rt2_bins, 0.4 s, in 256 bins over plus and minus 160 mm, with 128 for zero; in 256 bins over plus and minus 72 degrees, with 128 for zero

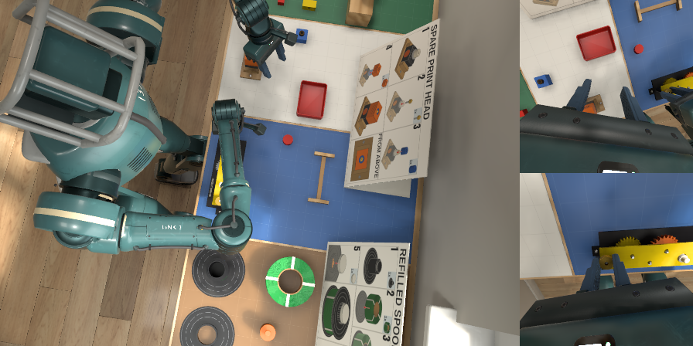R 288 102 63, 0 0 -100, 17 -98 0, 22. L 379 290 175, 31 -17 -94, -49 -87 -1, 54. Base. Camera 424 -274 1368, -3 22 -98, 99 16 1

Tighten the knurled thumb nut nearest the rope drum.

0 128 129 128 128 128 43 220 128 128 128 128 128 128 131 128 128 128
